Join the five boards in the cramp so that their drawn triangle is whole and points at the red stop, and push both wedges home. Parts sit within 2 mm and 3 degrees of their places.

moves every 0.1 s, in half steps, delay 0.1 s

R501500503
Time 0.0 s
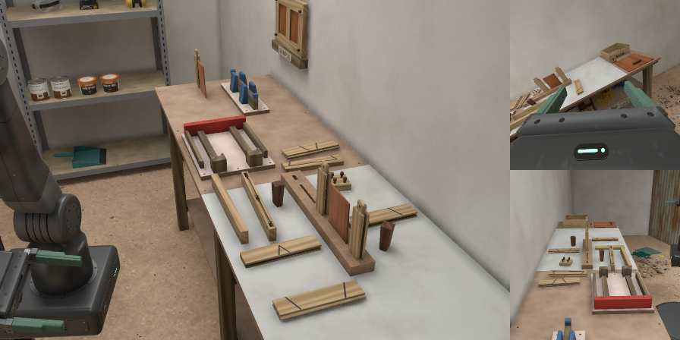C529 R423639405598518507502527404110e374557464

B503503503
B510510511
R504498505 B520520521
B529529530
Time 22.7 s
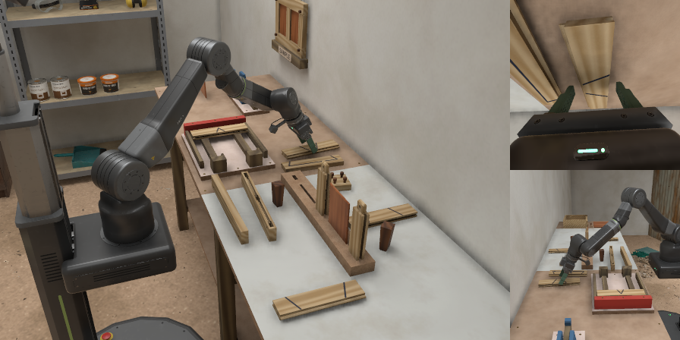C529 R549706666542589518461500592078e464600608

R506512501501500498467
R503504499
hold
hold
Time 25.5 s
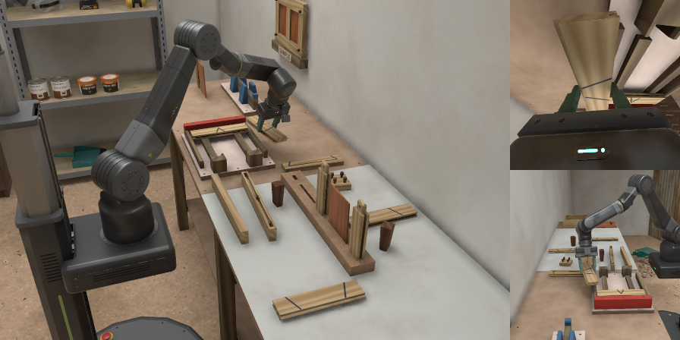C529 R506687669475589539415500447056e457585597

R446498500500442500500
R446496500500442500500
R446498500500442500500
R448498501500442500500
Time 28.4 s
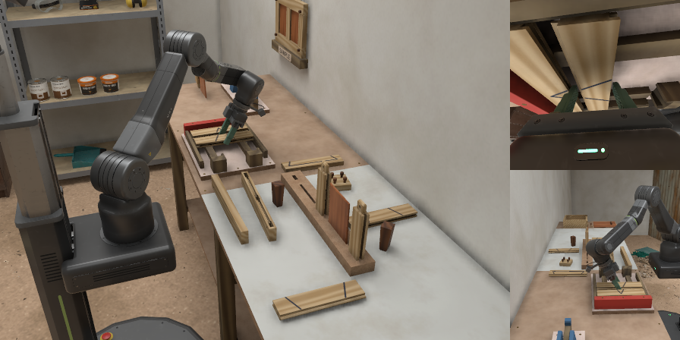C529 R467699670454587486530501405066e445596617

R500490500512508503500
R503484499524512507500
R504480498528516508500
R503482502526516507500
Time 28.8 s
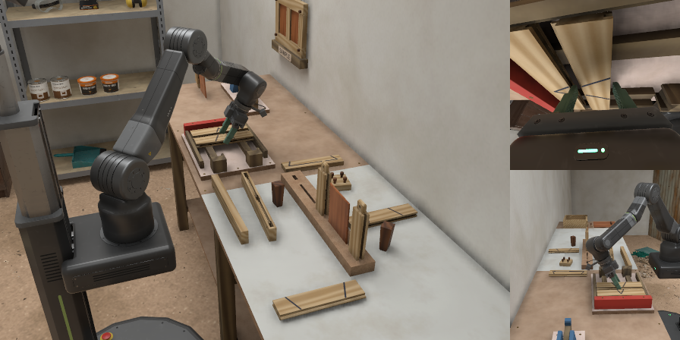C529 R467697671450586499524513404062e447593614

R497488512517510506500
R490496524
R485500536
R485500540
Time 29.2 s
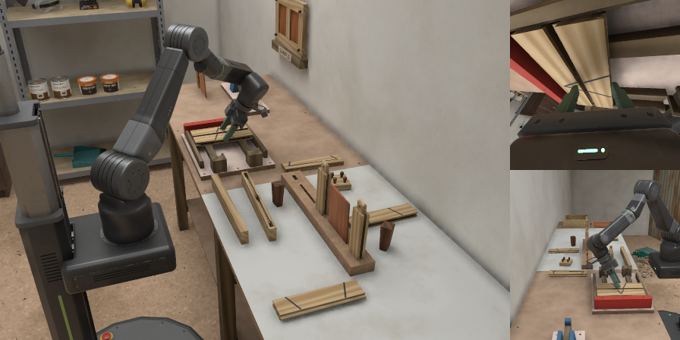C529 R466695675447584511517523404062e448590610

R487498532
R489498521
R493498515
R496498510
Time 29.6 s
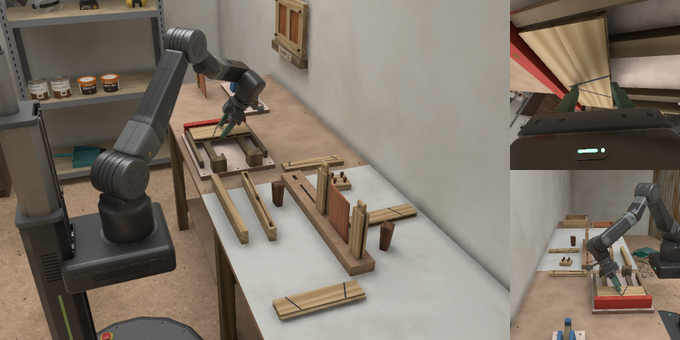C529 R464696681447584510517523404062e446593614

R497498505
hold
hold
R500496496
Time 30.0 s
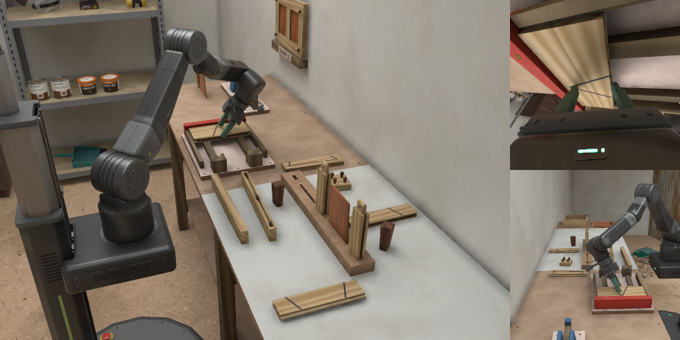C529 R464696682447584510518522404063e446594615

R502494489
R502478489
R504460490
R512442484501504498500
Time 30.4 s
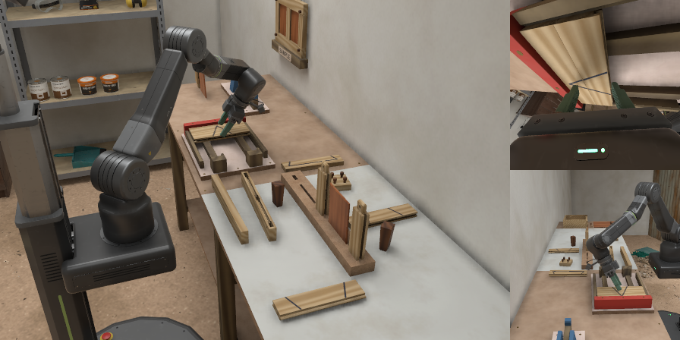C529 R464693681447584511517523404062e446593613

R524434472499512497500
R543440453497526493500
R558454440495540490500
R569472430493550489500
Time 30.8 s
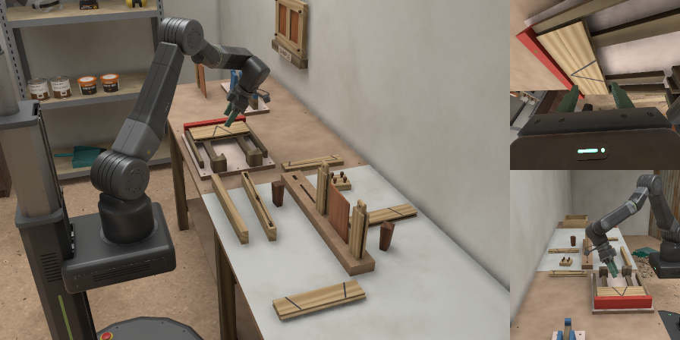C529 R472680674453586517504521402062e445584605

R574486426493556489500
R574494426495556490500
R574498426495556492500
R575500424494556494500
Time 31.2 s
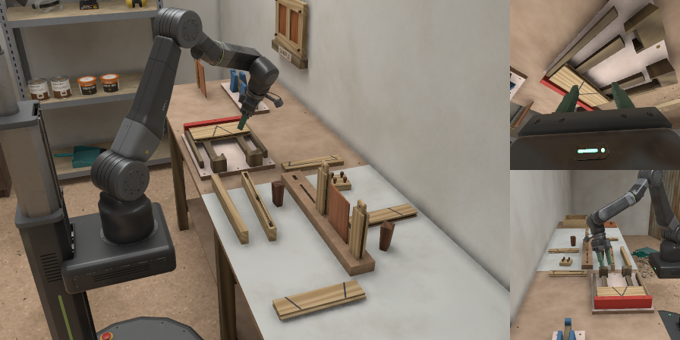C529 R488678658469590529465518408062e446575591

R576498422494556494500
R573496423496554495500
R573498423498554496503
R577500425497554498500
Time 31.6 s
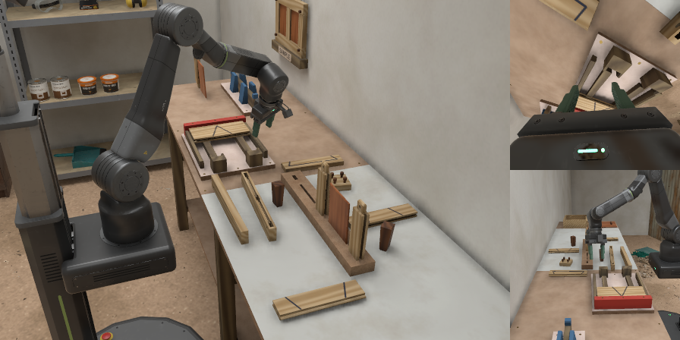C529 R505677642486592536431517430062e448570581

R578500423494552501505
R575498424496552502500
R575498424496552502507
R575498424495552504500
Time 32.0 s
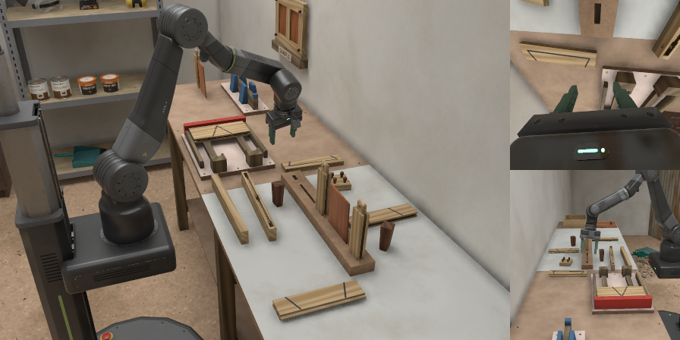C529 R523678625500593536408514463069e452569574

R575498424496550507500
R575498424496550507500
R575500424496550507505
R574498426496550507500
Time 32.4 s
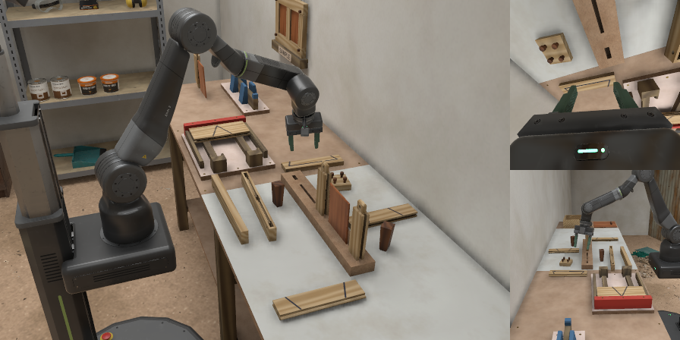C529 R540677609508594532400509500074e458571569

R575500424496550507500
R577498425496550507500
R574500426498552508504
R574498426499552506500
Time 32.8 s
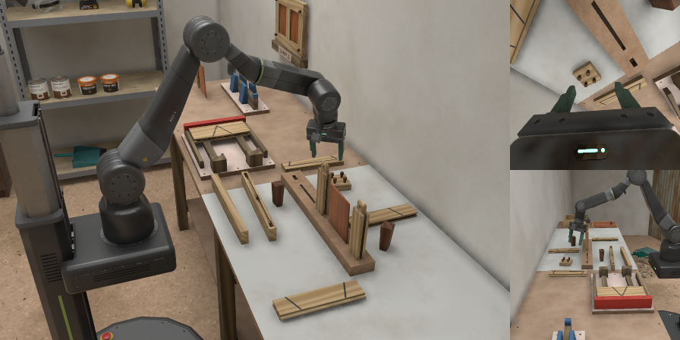C529 R557677593513596525407503538078e467576565

R574498426497550505500
R576498427498550503500
R576500427499552502500
R575500424500552500500
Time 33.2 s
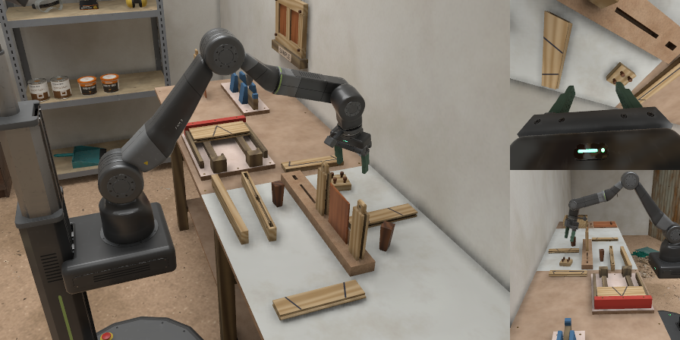C529 R574678576518597518429500570078e477582560

R574504426500552500500
R567524433501546498500
R558548444502538497500
R539564460500524496500
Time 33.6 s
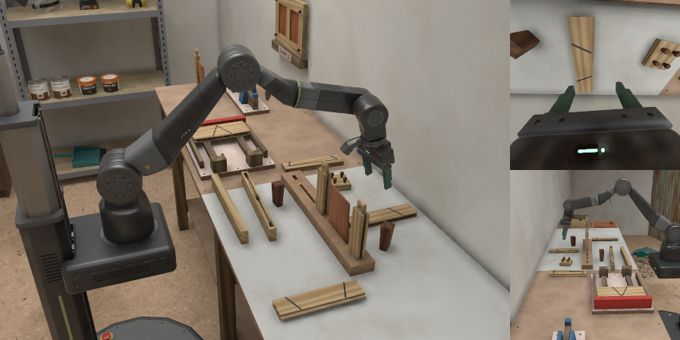C529 R591683560523597510462499593078e490595555

R520570479499510497500
R505558491
R499540497
R497524501
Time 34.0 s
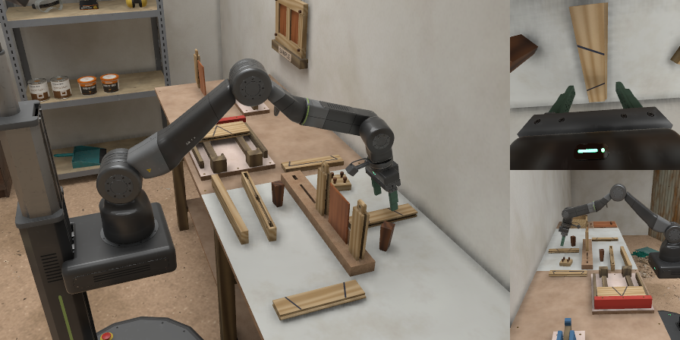C529 R594695557525597509466500594078e494601554

R496516502
hold
R497500501
hold
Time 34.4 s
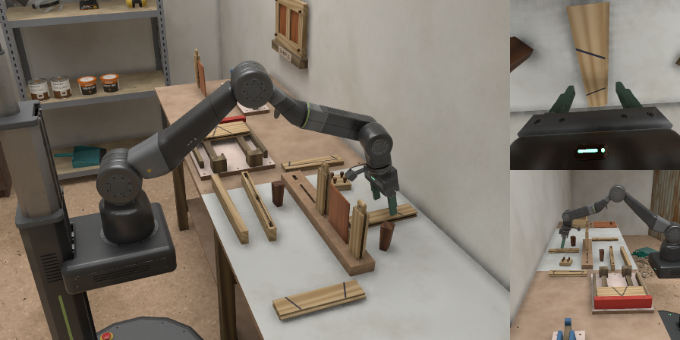C529 R594699557525596509466500594078e495602555

hold
hold
hold
R499498502
R498498503
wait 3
R503516502
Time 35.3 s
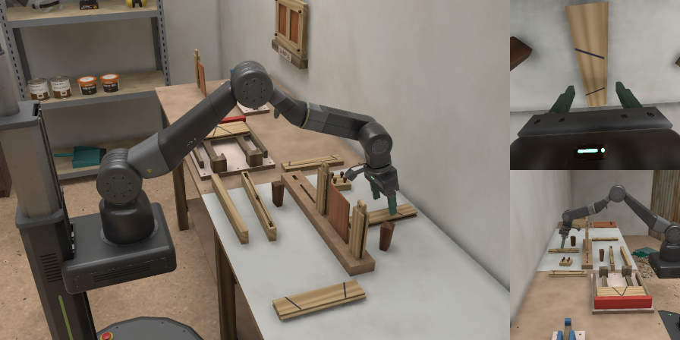C529 R594699557525596509466500594078e495602555

R507534504
R507542504
R507532504
R505522503
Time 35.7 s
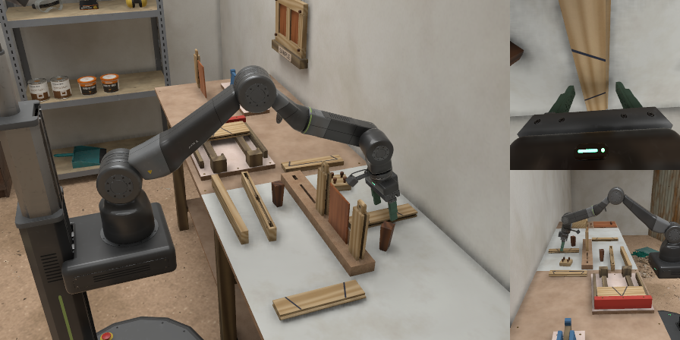C529 R596705558524597509466500594078e498606556

R501516503500500500467
R499508502
hold
hold
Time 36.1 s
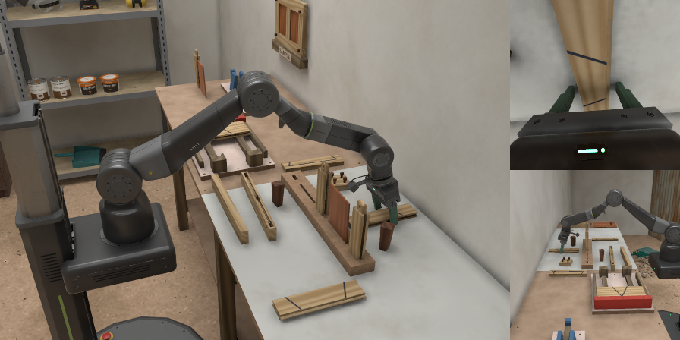C529 R597709558524597509466500594078e500609556

hold
hold
R497494501
R497480501
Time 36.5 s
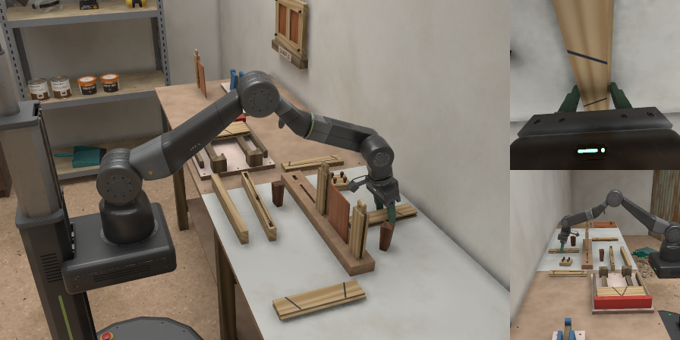C529 R597709558524597509466500594056e500609556

R497460501
R498436499
R497414501
R496392500
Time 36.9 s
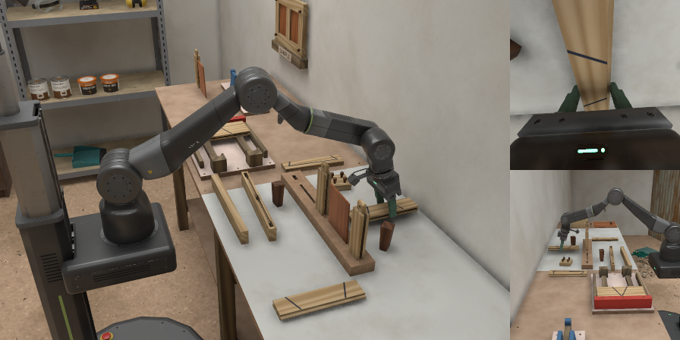C529 R597701558524597509466500594056e497606556

R496374500
R496366500
R493366503
R478374517
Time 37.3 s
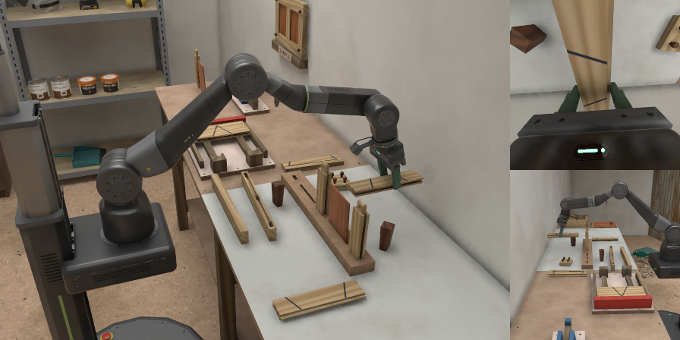C529 R596675558525597509466500594056e491596555

R456390537
R428426564
R408462582500502500500
R398486590
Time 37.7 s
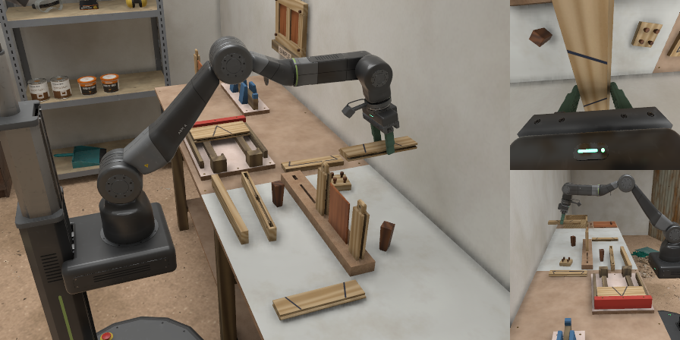C529 R587653566525597509466500594056e480585557

R397496591
R397498591
R397498591
R398498590
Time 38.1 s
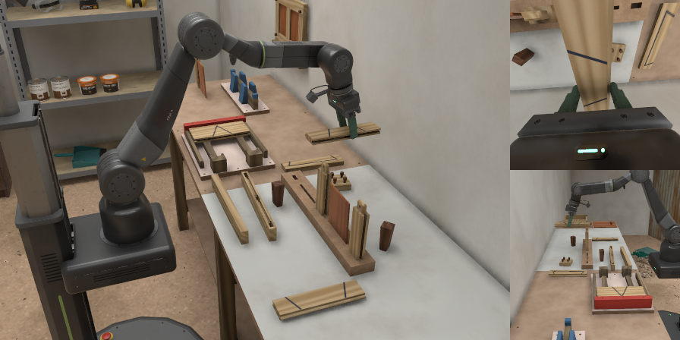C529 R565651586525596509467500594056e462572563

R398498590
R398498590
R396498589
R398498590
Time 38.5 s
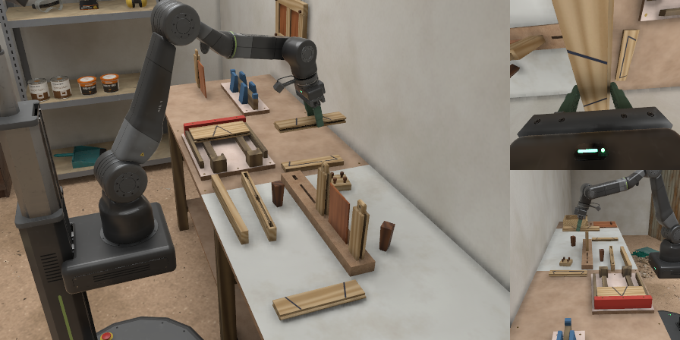C529 R539651608525596508467500594056e443564568

R398498590
R399498588
R397498587
R397498587
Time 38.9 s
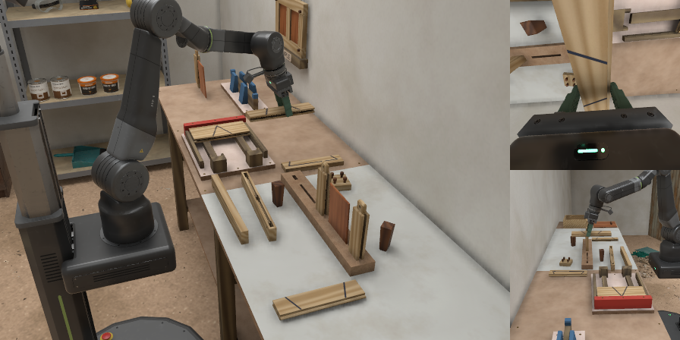C529 R520651626525596508467500594056e435562570

R398498590
R398498590
R399500588
R400504586502502501500
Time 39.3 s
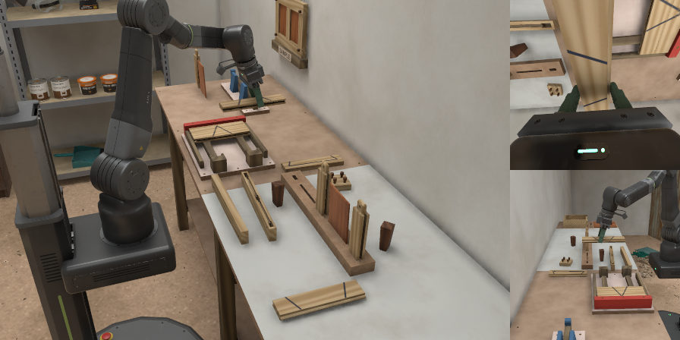C529 R497651646525596508467500594056e426561575

R404516584
R425558564
R450598542
R477620519
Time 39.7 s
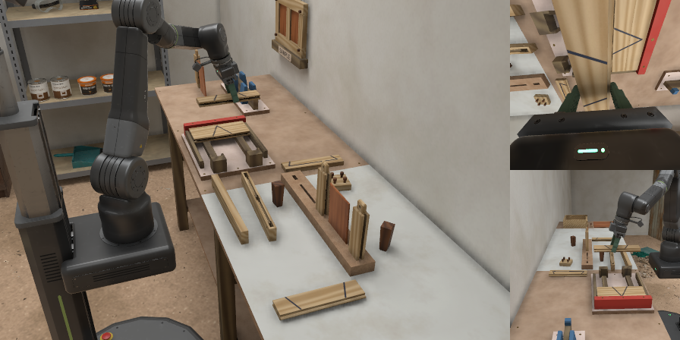C529 R477657663525596508468500595056e421564584

R492620505
R499602497
R500580496
R499554497
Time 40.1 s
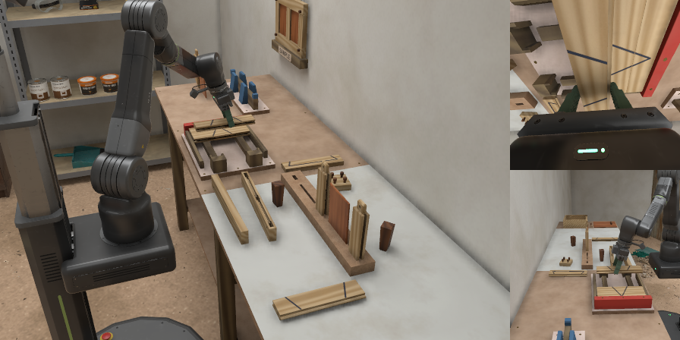C529 R474682666525596508468500595056e423571596

R499534497
R499520497
R499512497
R499506497
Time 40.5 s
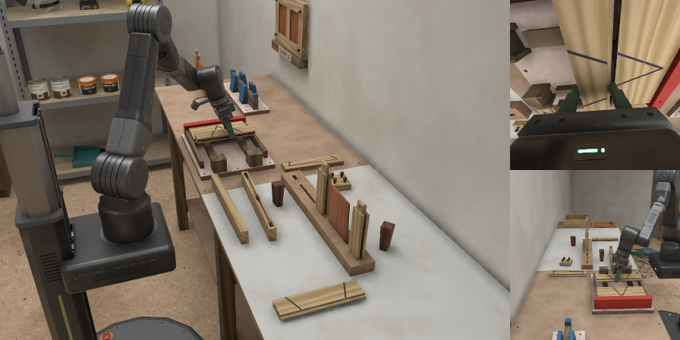C529 R474692666525596509468500595056e425574601

R499500497
hold
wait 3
R500498496
hold
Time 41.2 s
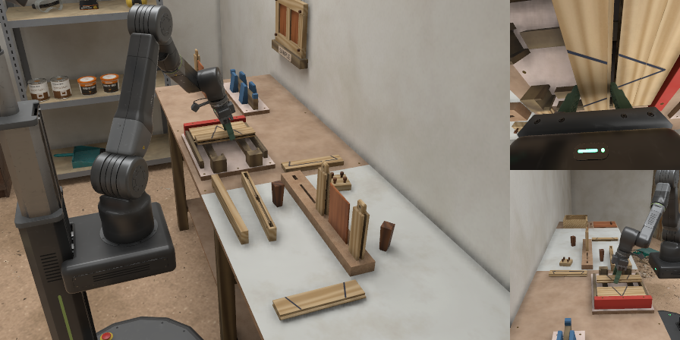C529 R474693666525597509468500595056e425575602

hold
hold
R499510497
R499522497
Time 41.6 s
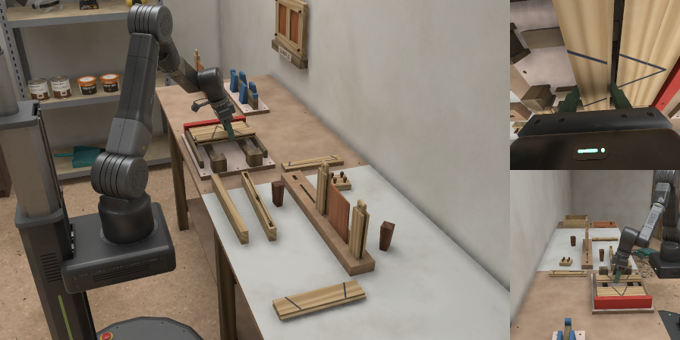C529 R474693666525596509468500595056e425574601

R500524500
R498518499
R499512497
R499508497500500500510
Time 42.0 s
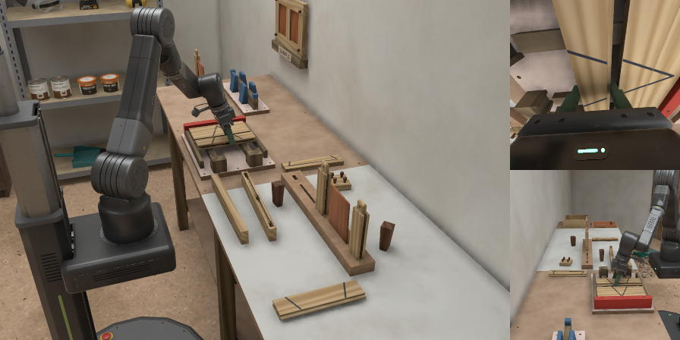C529 R474698666525597509468500595056e426577604

R499504497500500500506
hold
hold
R499498497502500501500
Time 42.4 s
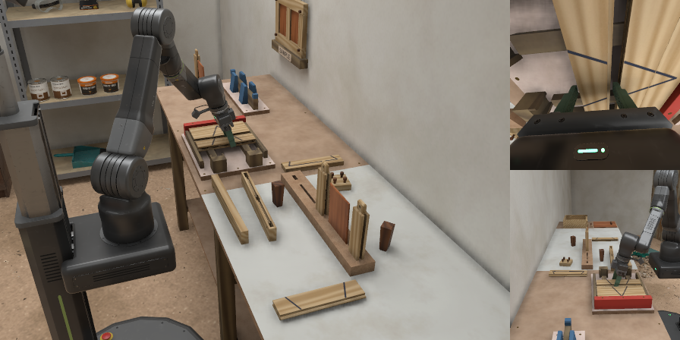C529 R474699666525597509468500595062e426577605

R498492499514496504500
R497484498525492509500
R498480496531492510500
R498484499530492509500
